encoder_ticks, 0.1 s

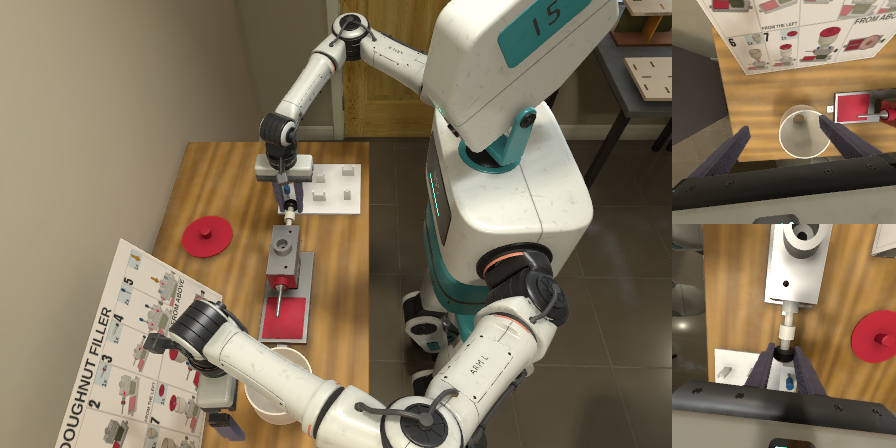R joints 99 45 -106 106 -87 79 -26, 449 -208 920, 0 0 -100, 100 -9 0, 34. L joints 120 46 -118 86 -70 86 -145, 510 298 1038, 0 0 -100, 0 -100 0, 128. Torso joints 381. Base. Camera 318 564 1864, 2 -60 -80, -100 3 -4
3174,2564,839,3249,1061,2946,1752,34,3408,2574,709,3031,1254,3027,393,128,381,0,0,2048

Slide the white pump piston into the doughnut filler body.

3169,2534,845,3241,1064,2944,1773,0,3408,2575,709,3030,1254,3027,392,128,381,0,0,2048
